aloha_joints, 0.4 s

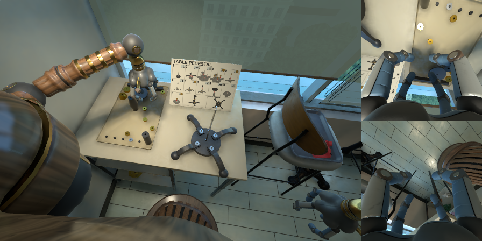R joints 107 89 -128 134 60 -65 -55, 303 -499 934, 0 0 -100, 0 100 0, 80, tips 0 -50 179, 50 0 179, 0 50 179, -50 0 179. L joints 71 72 -89 114 74 -98 17, 594 380 1072, 0 -1 -100, -91 42 0, 60, tips 0 40 179, 40 0 179, 0 -40 179, -39 0 179. Torso joints 470. Base. Camera 101 21 1702, 52 17 -84, 31 -95 0
[1.231, 1.255, -1.555, 1.990, 1.291, -1.708, 0.298, 0.30, 0.000, 0.040, 0.179, 0.040, 0.000, 0.179, 0.000, -0.040, 0.179, -0.039, 0.000, 0.179, 1.867, 1.546, -2.238, 2.346, 1.049, -1.131, -0.964, 0.41, 0.000, -0.050, 0.179, 0.050, 0.000, 0.179, 0.000, 0.050, 0.179, -0.050, 0.000, 0.179, 0.470, 0.000, 0.000, 0.000]

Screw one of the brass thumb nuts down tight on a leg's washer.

[1.248, 1.239, -1.562, 2.001, 1.271, -1.699, 0.326, 0.30, 0.000, 0.039, 0.179, 0.040, 0.000, 0.179, 0.000, -0.039, 0.179, -0.040, 0.000, 0.179, 1.867, 1.547, -2.238, 2.347, 1.050, -1.132, -0.963, 0.41, 0.000, -0.050, 0.179, 0.050, 0.000, 0.179, 0.000, 0.050, 0.179, -0.050, 0.000, 0.179, 0.470, 0.000, 0.000, 0.000]
